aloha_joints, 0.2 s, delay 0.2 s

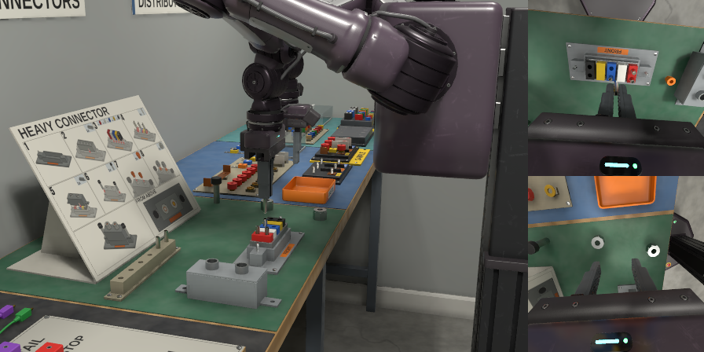R joints 132 56 -130 130 -73 14 -111, 372 -235 132, 0 0 -100, -100 0 0, 47. L joints 116 16 -107 122 -69 16 15, 340 15 125, 0 0 -100, 0 100 0, 7. Torso joints 738. Base. Camera 11 1108 464, 28 -92 -26, -96 -29 0
[2.025, 0.282, -1.876, 2.123, -1.198, 0.276, 0.253, 0.06, 2.303, 0.980, -2.267, 2.274, -1.275, 0.250, -1.943, 0.43, 0.738, 0.000, 0.000, 0.000]

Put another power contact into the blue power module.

[1.980, 0.235, -1.884, 2.132, -1.179, 0.222, 0.304, 0.00, 2.303, 0.979, -2.267, 2.275, -1.274, 0.250, -1.942, 0.43, 0.738, 0.000, 0.000, 0.000]
